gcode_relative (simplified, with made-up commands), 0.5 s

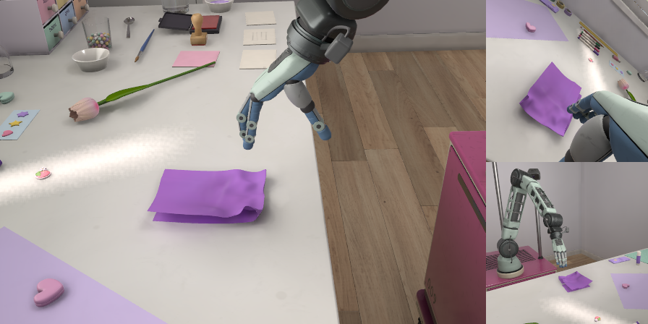R 716 121 830, -18 5 -98, 97 -15 -18, 81, tips 13 -11 103, 17 89 104, 3 90 105, -10 90 102, -24 88 86. Camera 732 734 1182, 6 -84 -54, -100 -4 -4

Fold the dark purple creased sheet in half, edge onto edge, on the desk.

G91 G1 X56.5 Y32.7 Z-3.9 A0.7 B2.9 C-12.2 S80.6
